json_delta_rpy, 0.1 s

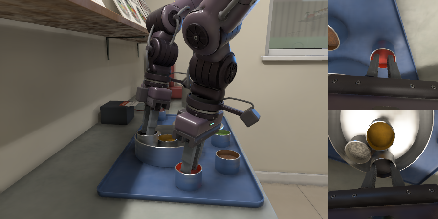R 546 35 78, 18 10 -98, -51 86 0, 28. L 431 164 50, 18 -11 -98, 50 87 0, 17. Base. Camera 423 607 280, 13 -96 -24, -99 -13 -1

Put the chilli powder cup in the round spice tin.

{"right": {"position": {"x": 0.0, "y": -0.1, "z": -7.9}, "grip": 0.29}, "left": {"grip": 0.29}}
